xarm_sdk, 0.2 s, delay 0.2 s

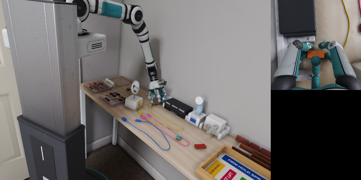R 565 -291 25, -22 -45 -87, -21 89 -40, 42, tips 0 -26 147, 25 -8 147, 24 33 147, 12 -17 93, -38 -12 147. Base. Camera -567 -613 625, 83 38 -42, 45 -89 9
arm.set_servo_cartesian([564.5, -290.6, 24.8, -155.1, -17.1, -174.5])
arm.set_gripper_position(228)
arm.move_thumb(0.0, -26.4, 146.8)
arm.move_index(24.8, -8.0, 146.9)
arm.move_middle(23.9, 32.6, 147.0)
arm.move_ring(12.2, -17.0, 93.2)
arm.move_little(-38.4, -12.3, 146.9)
base.move(0.0, 0.0, 0.0)

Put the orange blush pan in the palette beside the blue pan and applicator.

arm.set_servo_cartesian([564.9, -290.5, 24.9, -155.1, -17.0, -174.4])
arm.set_gripper_position(206)
arm.move_thumb(0.0, -26.2, 146.7)
arm.move_index(24.7, -7.9, 147.0)
arm.move_middle(19.9, 27.6, 147.0)
arm.move_ring(12.1, -16.7, 93.9)
arm.move_little(-33.4, -10.4, 146.9)
base.move(0.0, 0.1, 0.0)
